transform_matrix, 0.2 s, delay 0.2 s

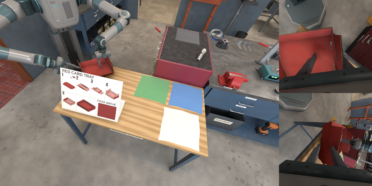R 512 -169 871, 18 75 -64, 14 62 77, 47. L 551 78 815, 0 1 -100, 23 97 1, 80. Base. Camera 1441 -411 1650, -41 48 -78, 69 72 8
right matrix: -0.974 0.141 0.177 0.512 0.226 0.620 0.751 -0.169 -0.004 0.772 -0.636 0.871; gripper: 0.047
left matrix: -0.973 0.233 0.005 0.551 0.233 0.972 0.014 0.078 -0.001 0.014 -1.000 0.815; gripper: 0.080
base: 0.000 0.000 0.000

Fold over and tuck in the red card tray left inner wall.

right matrix: -0.974 0.131 0.185 0.515 0.226 0.583 0.780 -0.157 -0.006 0.802 -0.597 0.886
left matrix: -0.973 0.232 0.007 0.551 0.232 0.972 0.032 0.079 0.001 0.033 -0.999 0.810
